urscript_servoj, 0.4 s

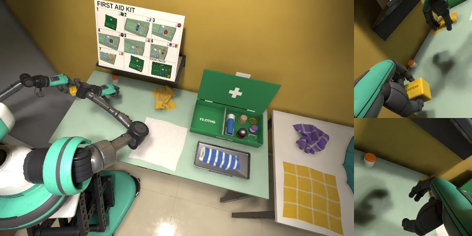R joints 51 38 -52 113 15 -109 85, 518 -198 133, 8 -6 -100, 74 -66 10, 46, tips 15 16 124, 24 77 125, 6 77 125, -10 40 66, -21 39 59. L joints 62 40 -62 94 79 -45 -18, 563 37 135, 15 -22 -96, -50 82 -27, 24, tips 15 -18 124, 15 -70 125, 6 -45 62, -10 -43 56, -22 -42 51. Torso joints 270. Base. Camera -126 -525 1019, 48 -6 -87, -3 -100 5
servoj([0.8877, 0.6635, -0.9019, 1.9653, 0.2636, -1.9058, 1.4799]) # right
rq_move(132) # right
set_thumb([0.015, 0.016, 0.124]) # right
set_index([0.024, 0.077, 0.125]) # right
set_middle([0.006, 0.077, 0.125]) # right
set_ring([-0.010, 0.040, 0.066]) # right
set_little([-0.021, 0.039, 0.059]) # right
servoj([1.0907, 0.7017, -1.0772, 1.6350, 1.3802, -0.7930, -0.3096]) # left
rq_move(191) # left
set_thumb([0.015, -0.018, 0.124]) # left
set_index([0.015, -0.070, 0.125]) # left
set_middle([0.006, -0.045, 0.062]) # left
set_ring([-0.010, -0.043, 0.056]) # left
set_little([-0.022, -0.042, 0.051]) # left
set_torso([0.270])
set_base([0.000, 0.000, 0.0000])

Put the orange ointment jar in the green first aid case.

servoj([0.8874, 0.6639, -0.9020, 1.9684, 0.2631, -1.9078, 1.4809]) # right
set_thumb([0.015, 0.015, 0.124]) # right
set_little([-0.021, 0.039, 0.060]) # right
servoj([1.0903, 0.7043, -1.0767, 1.6391, 1.3793, -0.7929, -0.3077]) # left
rq_move(230) # left
set_thumb([0.015, -0.034, 0.121]) # left
set_index([0.017, -0.055, 0.122]) # left
set_middle([0.006, -0.044, 0.063]) # left
set_base([0.001, 0.011, 0.0360])
